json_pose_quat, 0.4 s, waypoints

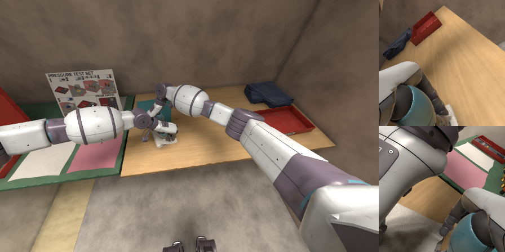R 706 131 49, -5 -13 -99, -25 96 -12, 16, tips 21 33 153, 23 83 155, 8 54 93. L 613 49 37, 10 -2 -99, -16 99 -4, 0, tips 22 -44 154, 25 -65 155, 9 -56 78. Base. Camera 154 -9 699, 64 -7 -77, -12 -99 0
{"right": {"position": [0.706, 0.131, 0.049], "rotation": [0.035, 0.126, -0.989, 0.063], "gripper": 0.016, "thumb": [0.021, 0.033, 0.153], "index": [0.023, 0.083, 0.155], "middle": [0.008, 0.054, 0.093]}, "left": {"position": [0.613, 0.049, 0.037], "rotation": [0.047, -0.079, 0.996, -0.016], "gripper": 0.000, "thumb": [0.022, -0.044, 0.154], "index": [0.025, -0.065, 0.155], "middle": [0.009, -0.056, 0.078]}, "base": [0.000, 0.000, 0.000]}

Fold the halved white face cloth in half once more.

{"right": {"position": [0.709, 0.118, 0.047], "rotation": [0.039, 0.126, -0.989, 0.062], "index": [0.023, 0.084, 0.155], "middle": [0.008, 0.055, 0.093]}, "left": {"position": [0.613, 0.049, 0.038], "thumb": [0.023, -0.063, 0.148], "index": [0.028, -0.049, 0.149]}, "base": [0.000, 0.000, -0.001]}
